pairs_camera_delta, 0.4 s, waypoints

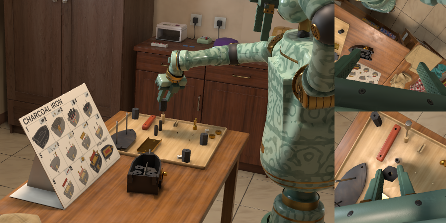R -14 -52 2234, -31 67 68, 88 -6 46, 26. L 252 -215 1499, -11 94 34, 0 34 -94, 110. Base. Camera 1635, 6 -94 -33

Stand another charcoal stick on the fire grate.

R: position x=-10 y=+52 z=-147 rotation rx=+0.0 ry=-19.2 rz=-5.3 grip=-4 | L: position x=+0 y=+0 z=+0 | base forward=+0 left=+0 turn_left=+0.0
